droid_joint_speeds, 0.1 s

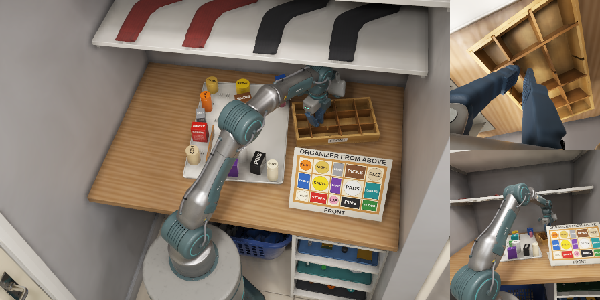R joints 27 38 70 -2 69 91, 618 -316 67, 3 -6 -100, 88 -47 6, 12. Torso joints 12. Base. Camera -626 -467 1526, 56 25 -79, 29 -95 -9

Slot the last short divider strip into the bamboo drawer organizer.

[-0.29, -0.53, 0.84, -0.03, -0.33, -1.07, 0.87, 0.000, 0.000, 0.000, 0.00]
